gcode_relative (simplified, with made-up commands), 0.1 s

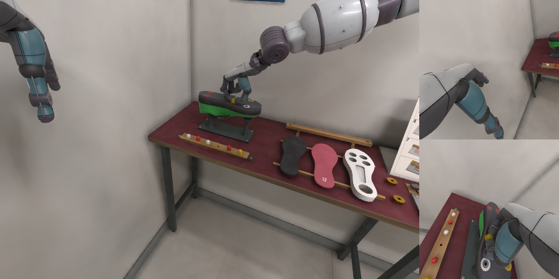R 677 -279 157, -2 0 -100, 96 26 -2, 3, tips 23 41 133, 27 73 135, 9 55 79. L 537 269 336, 0 0 -100, -100 0 0, 119, tips 21 13 152, 30 -130 154, 6 -130 154. Base. Camera 86 195 497, 69 -43 -58, -50 -86 4

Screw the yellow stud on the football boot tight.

T1 G91 G1 X0.0 Y0.0 Z0.0 A0.0 B-0.3 C-9.1 S0.0
